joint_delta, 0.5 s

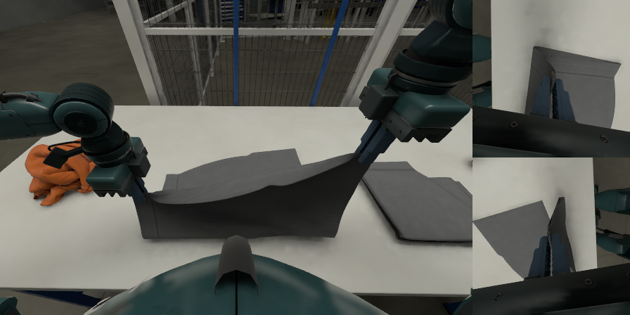R joints 118 59 -91 125 115 -100 -22, 335 -220 1075, 1 1 -100, -100 1 -1, 5. L joints 106 60 -104 130 97 -85 -21, 340 213 946, -1 0 -100, 100 -1 -1, 6. Torso joints 360. Base. Head 0 45. Camera 111 0 1290, 71 0 -71, 0 -100 0

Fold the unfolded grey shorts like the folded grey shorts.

R511506511512520489512495 L508508507516510490508498
